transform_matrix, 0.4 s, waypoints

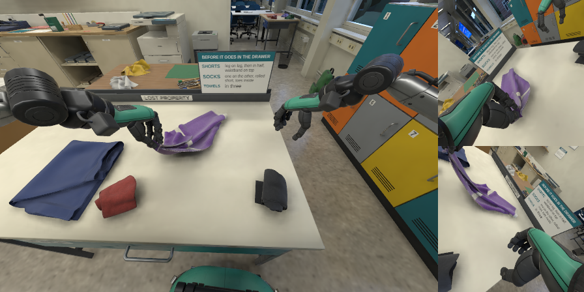R 533 -162 930, 0 -1 -100, 75 67 -1, 44, tips 15 17 124, 21 76 126, 4 76 126, -13 77 122, -27 79 109. L 439 218 949, 8 -4 -100, -91 41 -9, 1, tips 19 -38 125, 22 -55 127, 5 -52 126, -12 -47 122, -28 -49 109. Base. Head 6 36. Camera 172 9 1232, 68 8 -73, 10 -100 -2
right matrix: -0.666 0.746 -0.003 0.533 0.746 0.666 -0.007 -0.162 -0.003 -0.007 -1.000 0.930; gripper: 0.044; thumb: 0.015 0.017 0.124; index: 0.021 0.076 0.126; middle: 0.004 0.076 0.126; ring: -0.013 0.077 0.122; little: -0.027 0.079 0.109
left matrix: -0.416 -0.906 0.078 0.439 -0.909 0.414 -0.039 0.218 0.003 -0.087 -0.996 0.949; gripper: 0.001; thumb: 0.019 -0.038 0.125; index: 0.022 -0.055 0.127; middle: 0.005 -0.052 0.126; ring: -0.012 -0.047 0.122; little: -0.028 -0.049 0.109
base: 0.000 0.000 0.000
head: 0.099 0.620

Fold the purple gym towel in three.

left matrix: -0.427 -0.902 0.063 0.448 -0.904 0.426 -0.033 0.221 0.003 -0.071 -0.997 0.978; gripper: 0.000; thumb: 0.020 -0.078 0.103; index: 0.018 -0.029 0.115; middle: 0.005 -0.040 0.119
head: 0.097 0.621
